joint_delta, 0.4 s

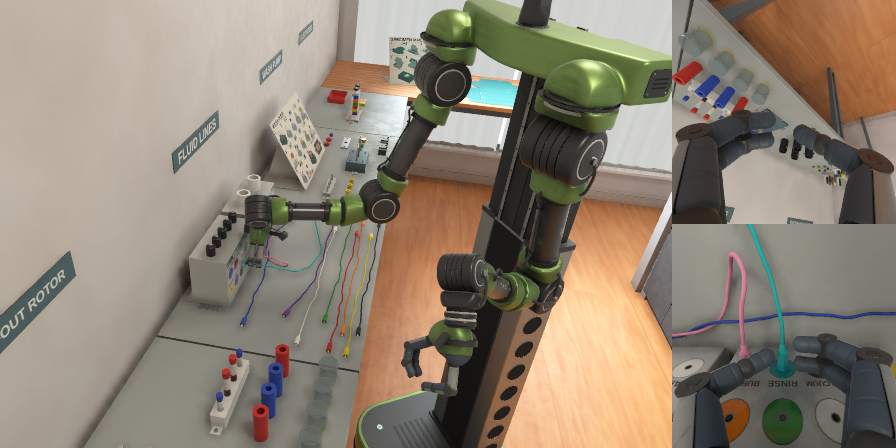R joints 10 14 80 -40 -100 -78, 533 -375 910, 7 -4 -100, 43 90 0, 17, tips 0 -18 130, 12 17 130, -12 17 130. L joints 15 -17 142 -30 -97 -95, 399 337 1088, 47 -6 -88, -16 97 -15, 17, tips 0 18 129, 12 -16 130, -12 -16 130. Torso joints 758. Base. Camera 865 930 1895, -35 -77 -53, -93 37 7

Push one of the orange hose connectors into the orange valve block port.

R381346704499572352499t500500500i500500500m500500500 L500500500500500500501t500500500i500500500m500500500 B500500500
